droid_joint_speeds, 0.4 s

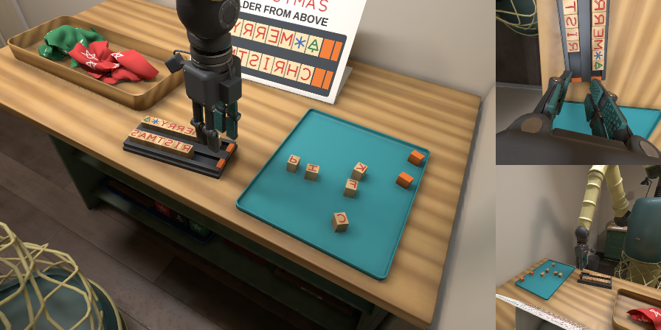R joints 144 -2 7 122 -8 -22 88, 614 -159 96, 0 0 -100, 96 27 0, 35. Torso joints 613. Base. Camera 395 -594 523, 38 57 -73, 84 -54 1

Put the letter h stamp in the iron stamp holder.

[-0.09, -0.04, -0.32, -0.29, 0.54, -0.21, 0.60, 0.69, 0.000, 0.000, 0.000, 0.000]
